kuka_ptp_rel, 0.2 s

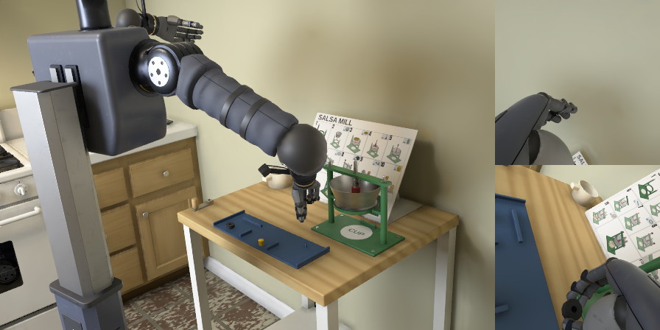R joints -3 66 -33 111 46 -32 8, 404 -307 92, 0 -1 -100, 86 50 0, 19, tips 15 28 125, 24 62 126, 7 61 125, -10 40 61, -21 40 55. L joints 56 38 -27 139 32 -91 133, 516 115 610, 59 -79 -19, -77 -62 16, 96, tips 15 12 123, 21 -106 124, 4 -106 125, -13 -107 122, -28 -104 102. Torso joints 917. Base. Camera -671 -989 693, 74 59 -33, 60 -80 -8

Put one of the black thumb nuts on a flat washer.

R: PTP_REL {A1 8.22, A2 3.48, A3 -4.41, A4 -0.74, A5 15.95, A6 -1.14, A7 -16.28}
R: GRIP(4.1)
R: SET_ring({ring_x 0.1, ring_y 0.0, ring_z -1.7})
R: SET_little({little_x -0.5, little_y -0.2, little_z -1.5})
L: PTP_REL {A1 0.06, A2 -0.01, A3 0.01, A4 0.13, A5 0.02, A6 -0.15, A7 0.07}
